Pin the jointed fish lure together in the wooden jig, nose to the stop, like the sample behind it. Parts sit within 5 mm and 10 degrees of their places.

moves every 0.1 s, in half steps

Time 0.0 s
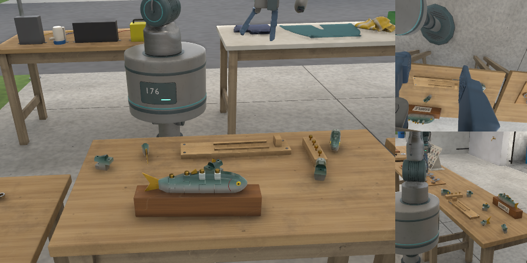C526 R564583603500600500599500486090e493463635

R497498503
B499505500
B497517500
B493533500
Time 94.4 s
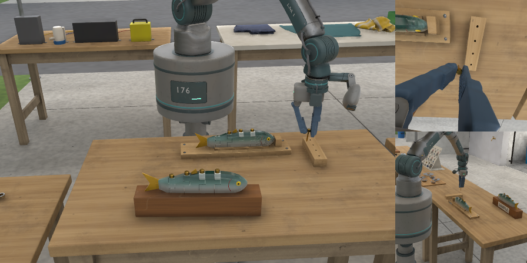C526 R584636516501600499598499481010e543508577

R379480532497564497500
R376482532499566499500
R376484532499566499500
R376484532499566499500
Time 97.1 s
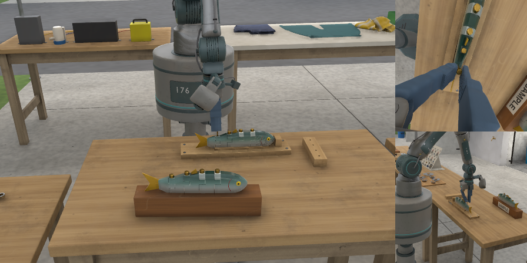C526 R513640534504600493504492400010e505488578

R500516503
R500518503
R499518501
R499514501
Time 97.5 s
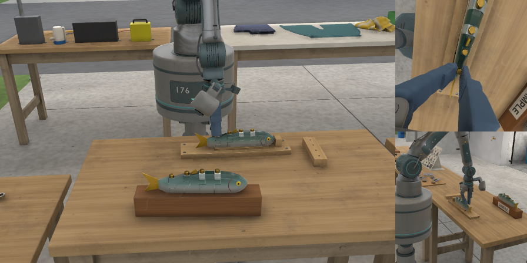C526 R513644534504600493504492400010e505491575

R499508501
R500504503
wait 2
R499496501
R499496501500500500516
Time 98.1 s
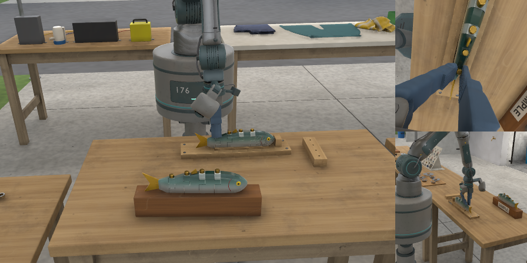C526 R513645534504600493504492400010e506492574

hold
hold
hold
hold
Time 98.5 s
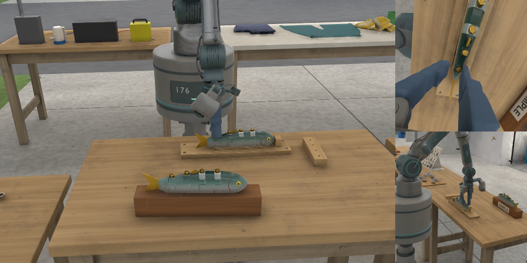C526 R513645534504600493504492400026e506492574

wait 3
R497486500500500500534
R497472497
R499446499
R499424501501500501540
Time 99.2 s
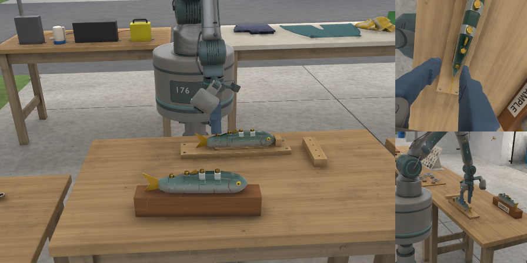C526 R513640534504600493504493400055e505488578

R498410504504500502535
R497408506507500504500
R497416503508500506500
R497428503508500506500
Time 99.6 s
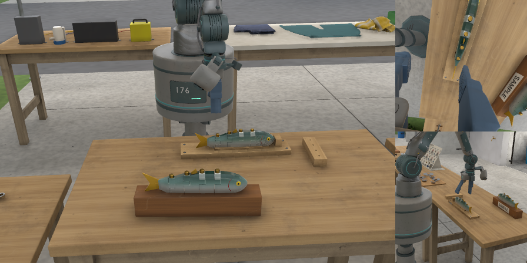C526 R513621534502600497504496400090e504478589

R497448503
R499466501504500502500
R500484503
hold
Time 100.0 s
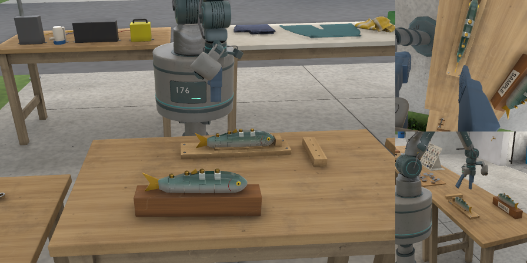C526 R513614534500600500504500400090e503475593

hold
hold
hold
hold
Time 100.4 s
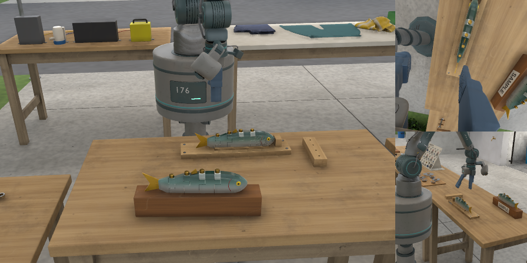C526 R513614534500600500504500400090e503475593

hold
hold
hold
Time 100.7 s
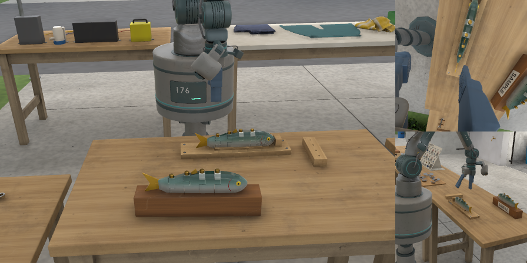C526 R513614534500600500504500400090e503475593

R500498503
hold
hold
hold
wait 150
done
